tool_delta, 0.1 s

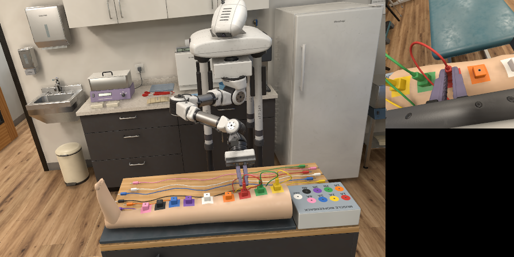R 125 684 974, 2 65 -76, -100 2 -1, 11. Base. Camera 1712, -4 42 91, 100 9 0

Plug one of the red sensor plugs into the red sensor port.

R488501514499497500489
